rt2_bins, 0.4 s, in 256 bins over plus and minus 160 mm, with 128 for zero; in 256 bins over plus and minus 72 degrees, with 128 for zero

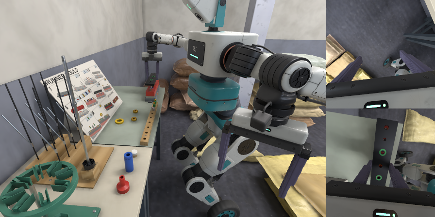R 296 -360 123, 0 0 -100, -96 28 0, 56. L 180 519 116, 0 0 -100, 71 -71 0, 128. Base. Camera 450 772 450, -18 -88 -44, -98 19 1

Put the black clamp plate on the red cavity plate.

0 127 128 122 127 128 128 164 128 128 128 128 128 128 0 128 128 128
